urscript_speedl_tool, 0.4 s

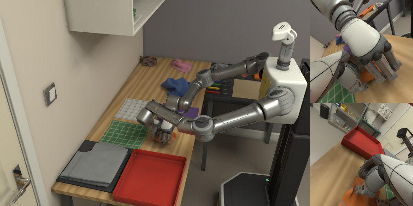R 81 1167 1461, 0 100 -2, -41 -2 -91, 36, tips 14 25 134, 25 76 135, 6 77 135, -12 77 131. L 6 1162 1493, 1 100 1, -41 1 -91, 36, tips 14 -25 134, 25 -77 136, 6 -77 135, -11 -77 131. Base. Camera 1195, 0 53 85, 100 0 0

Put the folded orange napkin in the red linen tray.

speedl(in_tool([0.003, 0.000, 0.034, 0.00, 0.00, 0.00]), a=5) # right
rq_move(165) # right
set_thumb([0.000, 0.000, 0.000]) # right
set_index([0.000, 0.000, 0.000]) # right
set_middle([0.000, 0.000, 0.000]) # right
set_ring([0.000, 0.000, 0.000]) # right
speedl(in_tool([0.000, 0.001, 0.046, 0.00, 0.00, 0.00]), a=5) # left
rq_move(168) # left
set_thumb([0.000, 0.000, 0.000]) # left
set_index([0.000, 0.000, 0.000]) # left
set_middle([0.000, 0.000, 0.000]) # left
set_ring([0.000, 0.000, 0.000]) # left
set_base([0.000, 0.000, 0.000])
